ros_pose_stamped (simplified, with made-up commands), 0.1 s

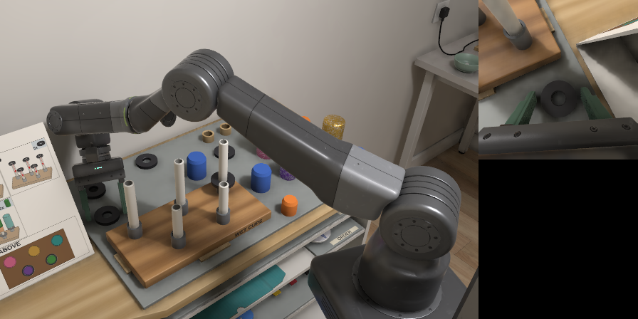R 476 497 25, -53 -1 -85, 0 100 -1, 72. Base. Camera -401 497 839, 74 -27 -62, -32 -95 3
pose: {position: {x: 0.4762, y: 0.4968, z: 0.0249}, orientation: {x: 0.001, y: -0.961, z: 0.003, w: 0.275}}
gripper: {position: 0.0716}
base: {forward: 0.0000, left: 0.0000, turn_left: 0.000}

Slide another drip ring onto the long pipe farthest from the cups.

pose: {position: {x: 0.4762, y: 0.4974, z: 0.0249}, orientation: {x: 0.001, y: -0.961, z: 0.003, w: 0.275}}
gripper: {position: 0.0316}
base: {forward: 0.0001, left: -0.0002, turn_left: 0.000}
